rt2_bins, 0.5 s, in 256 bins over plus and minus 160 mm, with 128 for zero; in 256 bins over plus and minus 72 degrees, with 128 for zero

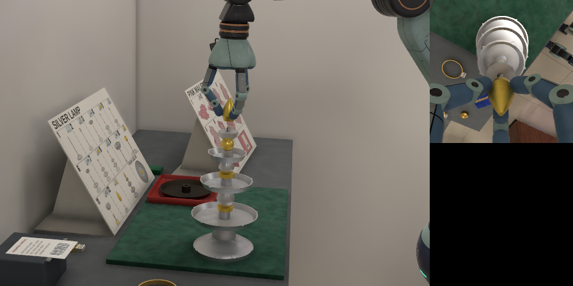R 521 160 322, 1 1 -100, -100 -2 -1, 23, tips 0 -20 146, 17 10 146, -17 9 146. Base. Camera 406 1402 601, 11 -96 -27, -99 -12 4

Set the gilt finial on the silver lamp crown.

0 129 128 117 128 128 128 241 128 128 128 128 128 128 128 128 128 128 128 128
